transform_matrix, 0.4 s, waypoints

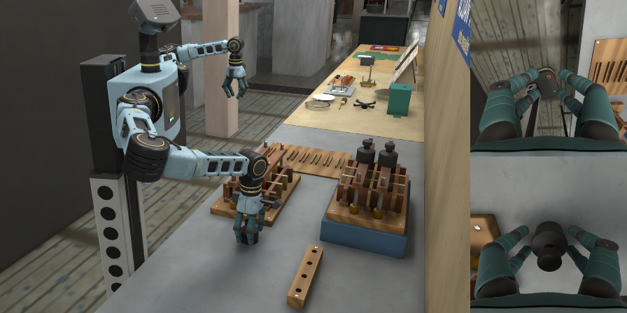R 410 -296 18, 0 0 -100, -27 -96 0, 58, tips 19 -37 131, 19 37 131, -19 37 131, -19 -37 131. L 272 498 217, 0 0 -100, 94 -35 0, 28, tips 18 22 131, 19 -22 131, -19 -22 131, -19 21 131. Base. Camera 488 -1312 693, -11 91 -39, 99 12 0
right matrix: 0.962 -0.274 -0.003 0.410 -0.273 -0.962 0.004 -0.296 -0.004 -0.003 -1.000 0.018; gripper: 0.058; thumb: 0.019 -0.037 0.131; index: 0.019 0.037 0.131; middle: -0.019 0.037 0.131; ring: -0.019 -0.037 0.131
left matrix: 0.347 0.938 0.000 0.272 0.938 -0.347 0.004 0.498 0.004 -0.002 -1.000 0.217; gripper: 0.028; thumb: 0.018 0.022 0.131; index: 0.019 -0.022 0.131; middle: -0.019 -0.022 0.131; ring: -0.019 0.021 0.131
base: 0.000 0.000 0.000

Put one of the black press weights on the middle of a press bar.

right matrix: 0.962 -0.273 -0.002 0.411 -0.273 -0.962 0.004 -0.296 -0.004 -0.003 -1.000 0.018; gripper: 0.034; thumb: 0.019 -0.027 0.131; index: 0.019 0.026 0.131; middle: -0.019 0.027 0.131; ring: -0.019 -0.026 0.131
left matrix: 0.348 0.938 0.000 0.272 0.938 -0.348 0.004 0.497 0.003 -0.001 -1.000 0.217; thumb: 0.018 0.023 0.131; ring: -0.019 0.022 0.131
